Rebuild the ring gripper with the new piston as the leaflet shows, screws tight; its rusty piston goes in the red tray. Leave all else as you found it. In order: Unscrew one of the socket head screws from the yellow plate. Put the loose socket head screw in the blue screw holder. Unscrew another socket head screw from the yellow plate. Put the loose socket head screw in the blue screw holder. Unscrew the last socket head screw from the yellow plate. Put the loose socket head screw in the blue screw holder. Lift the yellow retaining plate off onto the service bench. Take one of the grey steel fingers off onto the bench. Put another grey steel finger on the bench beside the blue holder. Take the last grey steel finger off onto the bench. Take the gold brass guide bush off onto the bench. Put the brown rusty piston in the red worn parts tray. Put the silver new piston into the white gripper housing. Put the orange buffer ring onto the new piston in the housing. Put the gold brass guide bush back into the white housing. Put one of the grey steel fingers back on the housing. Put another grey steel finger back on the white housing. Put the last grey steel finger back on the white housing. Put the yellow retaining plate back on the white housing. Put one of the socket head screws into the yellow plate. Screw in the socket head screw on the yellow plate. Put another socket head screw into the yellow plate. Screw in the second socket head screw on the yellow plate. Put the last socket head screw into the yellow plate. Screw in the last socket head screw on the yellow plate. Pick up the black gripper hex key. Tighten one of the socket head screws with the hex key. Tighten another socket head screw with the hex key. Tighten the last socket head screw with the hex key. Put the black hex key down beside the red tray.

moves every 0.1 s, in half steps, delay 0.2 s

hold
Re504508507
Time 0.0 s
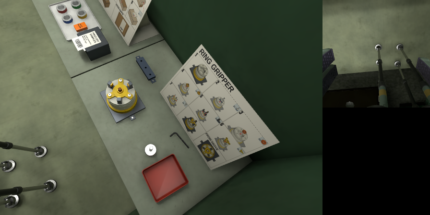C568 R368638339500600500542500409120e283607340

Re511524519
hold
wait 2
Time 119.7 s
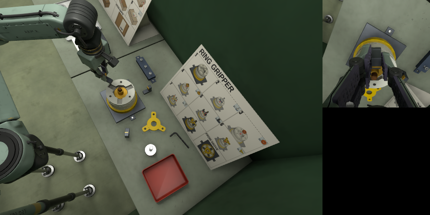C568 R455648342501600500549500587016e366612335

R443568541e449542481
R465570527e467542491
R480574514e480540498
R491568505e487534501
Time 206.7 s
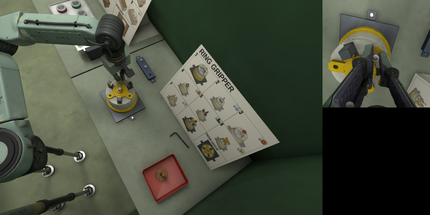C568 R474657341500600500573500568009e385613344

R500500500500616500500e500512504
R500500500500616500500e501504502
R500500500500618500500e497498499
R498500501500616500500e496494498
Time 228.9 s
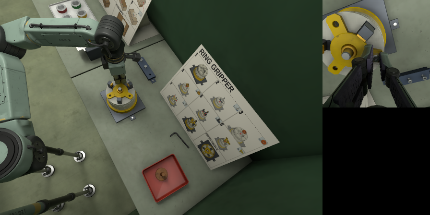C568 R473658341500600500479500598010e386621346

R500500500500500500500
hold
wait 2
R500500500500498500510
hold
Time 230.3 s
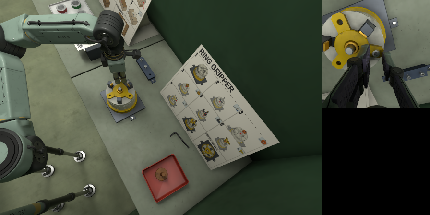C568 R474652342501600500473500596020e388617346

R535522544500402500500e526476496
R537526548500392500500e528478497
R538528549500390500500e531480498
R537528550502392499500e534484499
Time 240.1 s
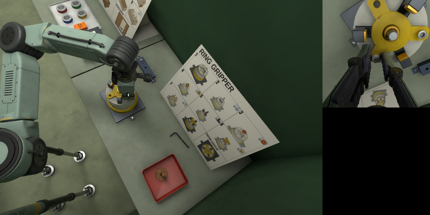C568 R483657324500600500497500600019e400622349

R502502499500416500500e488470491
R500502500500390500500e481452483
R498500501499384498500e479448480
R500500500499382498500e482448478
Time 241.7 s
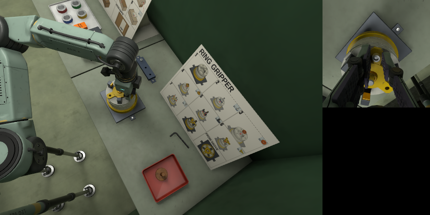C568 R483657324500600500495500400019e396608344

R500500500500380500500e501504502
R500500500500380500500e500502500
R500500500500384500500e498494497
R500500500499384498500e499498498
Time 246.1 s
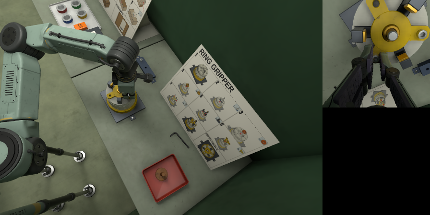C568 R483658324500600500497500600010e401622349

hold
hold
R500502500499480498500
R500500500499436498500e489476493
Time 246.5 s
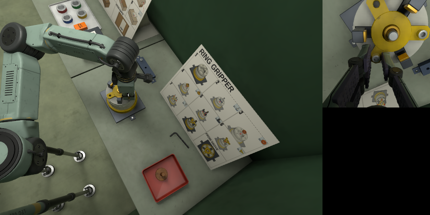C568 R483657324500600500498500600019e401622349

R500500500500398500500e485456486
R500500500498382501500e484448481
R500500500498382501500
R500498500500384500500e487456482
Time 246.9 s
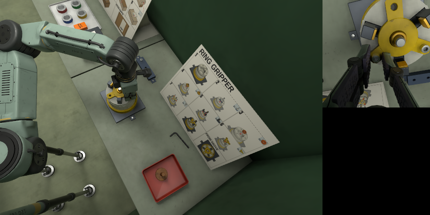C568 R483658324500600500447500585019e398615346

R500500500500384500500e491474489
R500500500500384500500e498492497
R501500502500384500500e499496498
R500500500500384500500e498502501
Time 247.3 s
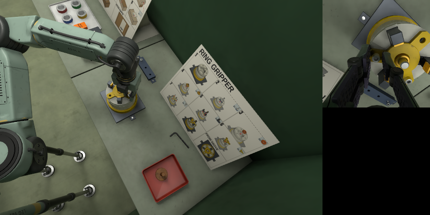C568 R483658324500600500401500513019e396609344

R499500498500382500500e498504501
R500500500500380500500e503502501
R500498500500382500500e501502502
R500500500500384500500e499494498
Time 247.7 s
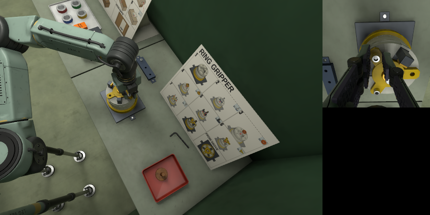C568 R483658324500600500427500432019e396609344

R500500500500382500500e500500500
R500500500500380500500e501506502
R500500500500382500500e500502500
R500500500500382500500e500500500
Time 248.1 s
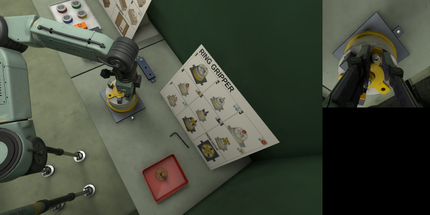C568 R483658324500600500506500400019e396609344

R500500500500382500500e499494498
R500500500500382500500e500500500
R500500500500384500500e502508503
R500500500499384498500e497500499
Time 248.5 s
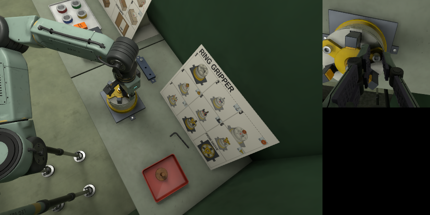C568 R483658324500600500581500441019e396609344

R500500500499400498500e499496498
R500500500500446500500
R500500500500484500500
hold
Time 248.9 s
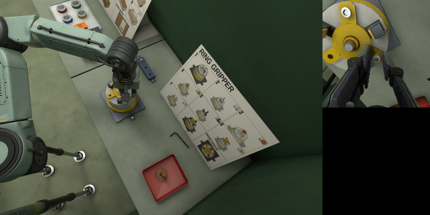C568 R483658324500600500599500513019e396609344

R500500500
R500500500500500500481
hold
hold
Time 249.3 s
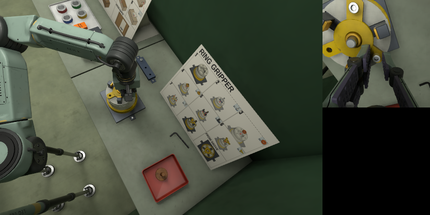C568 R483658324500600500599500516019e396609344

hold
hold
hold
hold
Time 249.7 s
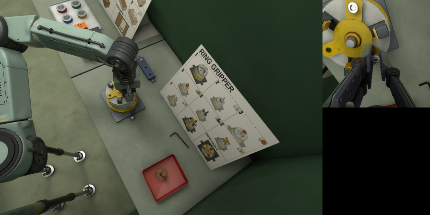C568 R484658324501600500599499516011e396609344

hold
R498500501500520500500
R497500499500564500500
R497500499501602502500
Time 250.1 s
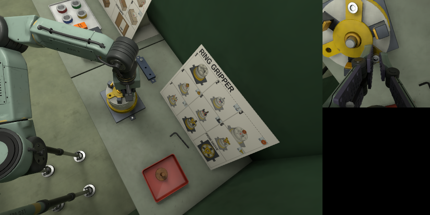C568 R484658324501600500599499511010e396609344

R498500501501616502500e516542516
R498500501500616500500e505514504
R498500501500616500500e504510502
R498500501501620502500e503502501
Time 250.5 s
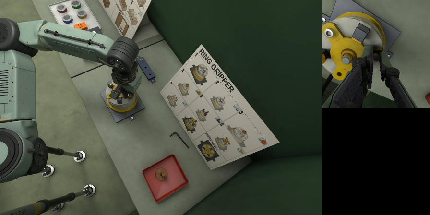C568 R484658324501600500577500436010e398617347

R498500501501620502500e500496500
R498500501500618500500e500498500
R498500501500618500500e499496498
R499500503500620500500e500502500
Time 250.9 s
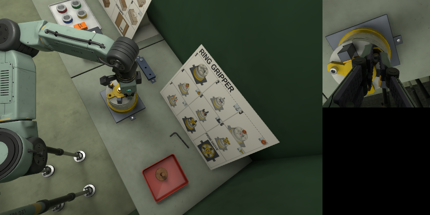C568 R484658324500600500500500400010e399618348

R501500502500620500500e499496498
R501500502502616499500e499496498
R501502502502616499500e500498500
R501502502502618499500e501504502
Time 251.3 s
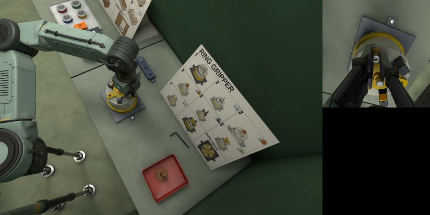C568 R483658324500600500423500437009e398617347

R501502502500618500500e503502501
R501502502500618500500e499496498
R502502499500618500500e501504502
R502502499502620499500e499496498
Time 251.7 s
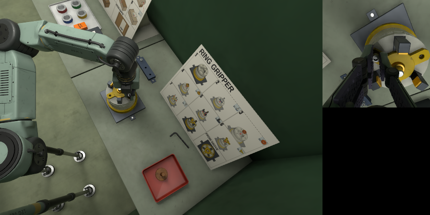C568 R483658324500600500402500519009e398617347

R502502499500620500500e500500500
R502502499500620500500e497496499
R502502499500616500500e503514505
R502502499500600500500
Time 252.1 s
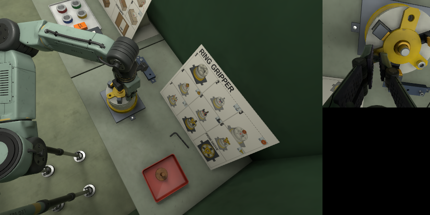C568 R483658324500600500453500588009e398617347

R499502498500554500500
hold
hold
R500500500500500500500
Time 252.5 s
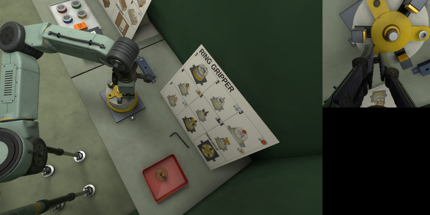C568 R483658324500600501497499600009e400621349

hold
hold
hold
R500500500500500500510
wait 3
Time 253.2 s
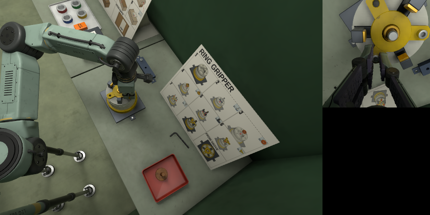C568 R483657324500600501498499600014e400621349

R500500500500498500500
R500500500500468500500
R499500498497422499500e487468489
R499500498497392499500
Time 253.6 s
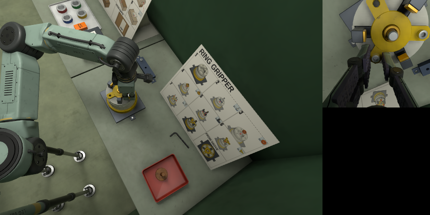C568 R484658324500600501488499599019e400621349

R500500500500382500500e482448481
R500500500500382500500e484444477
R500500500500382500500e488472488
R500500500500384500500
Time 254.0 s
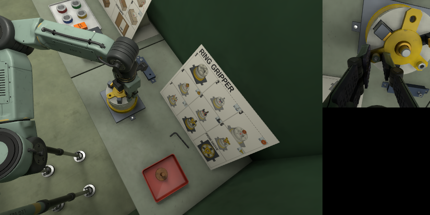C568 R484658324500600500418500558019e396610345

R500500500500384500500e500500500
R500500500500382500500e501512506
R500500500500380500500e500500500
R500500500500384500500e500500500
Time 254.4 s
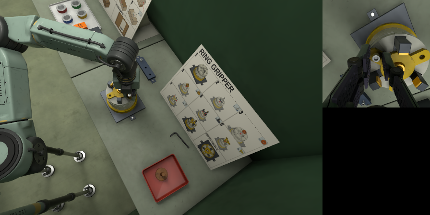C568 R483658324500600500403500474019e396610344

R500500500500382500500e499498498
R500500500500380500500e500500500
R500500500500384500500e502508503
R500500500500384500500
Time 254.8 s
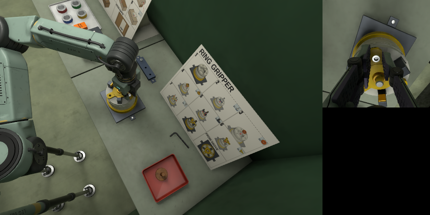C568 R483658324500600500459500409019e396609344

R500500500500384500500e500500500
R500500500500382500500e499504503
R500502500499382498500e500500500
R500500500500382500500e501504502
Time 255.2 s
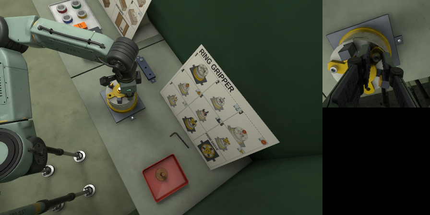C568 R483658324500600500543500410019e396609344

R500500500500382500500e500502500
R503500501500380500500e501502502
R500500500500384500500e500500500
R500500500499414498500e500510504
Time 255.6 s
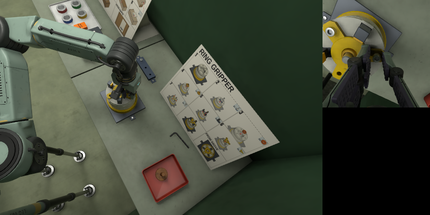C568 R483658324500600500597500477019e396609344

R500500500499460498500
hold
hold
R500500500500502500481
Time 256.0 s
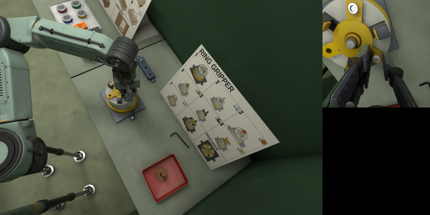C568 R483658324500600500599500516019e396610345

hold
hold
hold
hold
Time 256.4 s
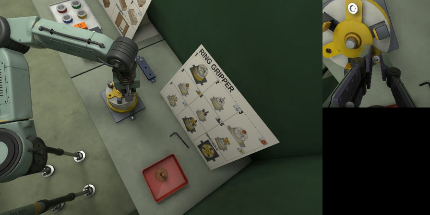C568 R484658324501600500599499515012e396610345

hold
hold
R499500498501530502500
R497500499501578502500
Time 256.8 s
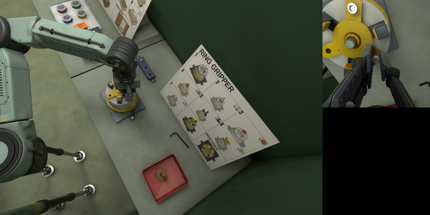C568 R484658324501600500599499515011e396610345

R497500499500608500500e513548518
R497500499500618500500e505524509
R498500501500620500500e505512504
R498500501500618500500e499496498
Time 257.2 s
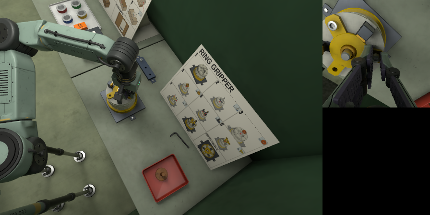C568 R484658324500600500586500448011e398617347

R498500501501620502500e500500500
R498500501501618502500e500500500
R498500501500622500500e501494497
R498500501500618500500e500500500
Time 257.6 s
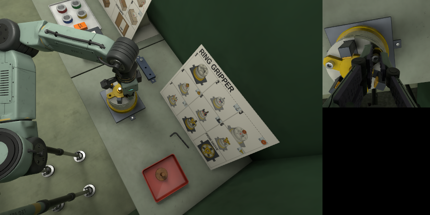C568 R484658324500600500514500401011e399618347

R499500503500618500500e500500500
R499500503500618500500e501506502
R499500503502616499500e499498498
R501500502502618499500e498502501
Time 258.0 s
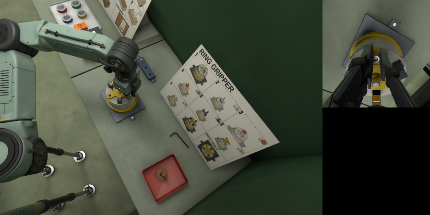C568 R483658324500600500433500426011e399618347

R501500502500620500500e500496500
R501500502500618500500e499494498
R501500502502618499500e500500500
R501500502502620499500e503504501
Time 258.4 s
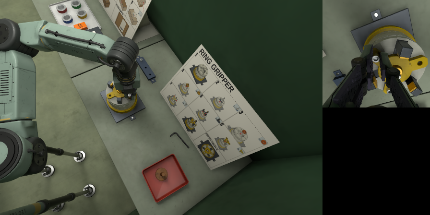C568 R483658324500600500400500504011e398617347

R500500500500620500500e501506502
R500500500500620500500e499496498
R502500499500620500500e504506502
R502502499500616500500e508526509
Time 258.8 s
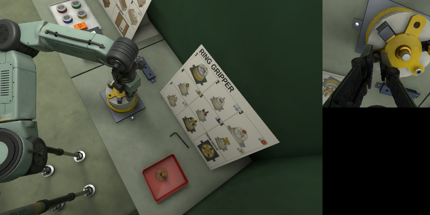C568 R483658324500600500440500580010e398617347

R502502499500590500500
R499502498500544500500
hold
R499502498
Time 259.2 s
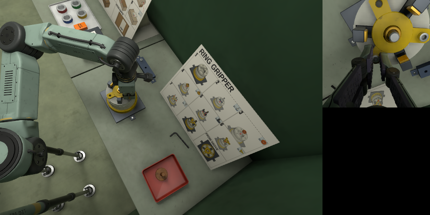C568 R483658324500600500497500600010e400622349

R500500500500500500500
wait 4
R500500500500500500510
R500500500500500500509
hold
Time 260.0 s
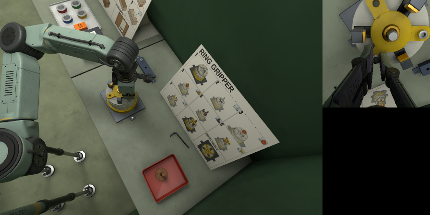C568 R483658324500600500497500600011e400622349

hold
R500488500
R499464498
R502444503500498500500e508472493
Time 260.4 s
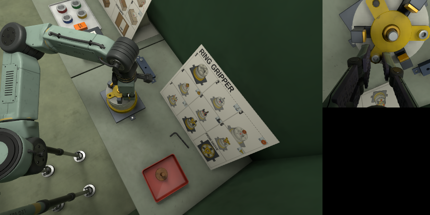C568 R483657324500600500497500600019e400622349

R503436512498496501500e506464490
R504452530500474500500e500464488
R508482549500432500500e491470489
R511514566500398500500e485474490
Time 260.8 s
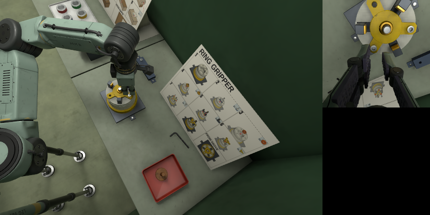C568 R484645327500600500489500599019e401615347

R513534578500388500500e486482492
R513544585500386500500e490488494
R512548583500388500500e498494497
R512548583502388499500e504496500
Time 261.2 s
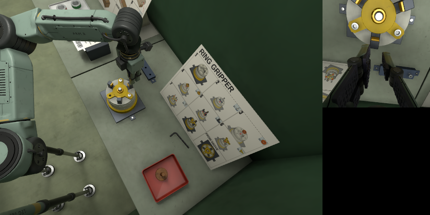C568 R487651343500600499421500562019e399611345

R513548585503388501500e510500501
R514548582502390499500e517500502
R514548582502390499500e523504503
R514548587502386499500e528508504
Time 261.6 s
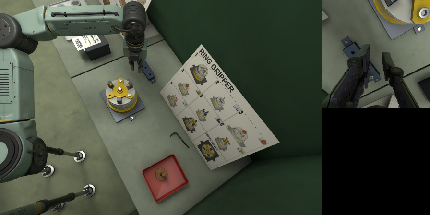C568 R490661361500600499401500484019e401611345

R515550584502386499500e534510506
R511546575502400499500e532514507
R509540559502420499500e527516507
R507538535502450499500
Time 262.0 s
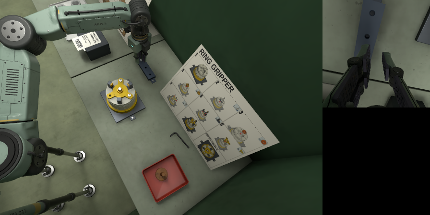C568 R492671379500600499445499417019e408613346

R505540516503476501500
R503534505
hold
R500504500
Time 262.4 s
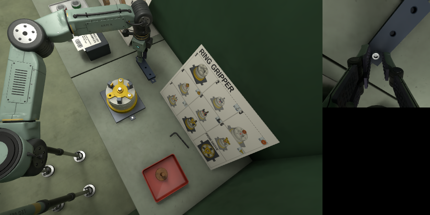C568 R493679384500600500465500406019e411617348

hold
hold
R499500498499500498481
R497498499
R497498499500500500500
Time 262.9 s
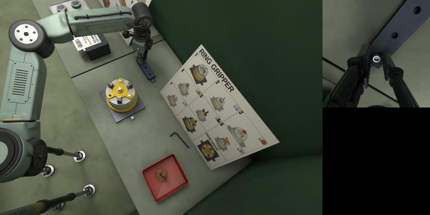C568 R493680384500600500465500406019e410617348

hold
hold
R500496500
R500474500
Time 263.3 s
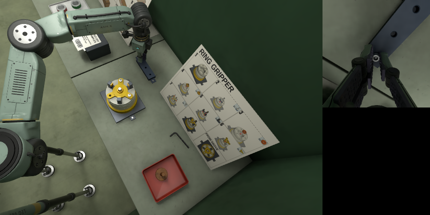C568 R493679384500600500465500406010e410617348

R500446500e504474491
R499424494
R494416485500494500500e498476492
R485422467500464500500e481476491
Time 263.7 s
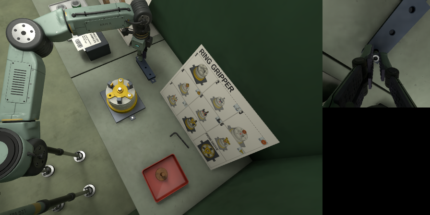C568 R493672384500600500465500406009e410613346

R473434446498428501500e463480492
R466452430498408501500
R461464421498402501500
R459472415498398501500e444484487
